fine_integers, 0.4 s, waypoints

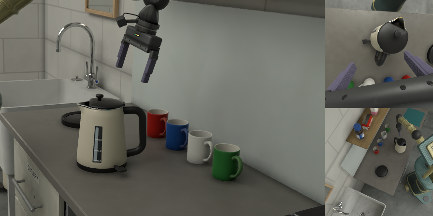R 570 193 310, -26 -5 -97, -83 52 20, 110. Camera 980 -1091 561, -23 94 -26, 97 25 6
57030,19331,31041,14215,-25163,-1250,11000

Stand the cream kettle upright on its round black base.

59778,18400,28084,9511,-26069,-5721,11000
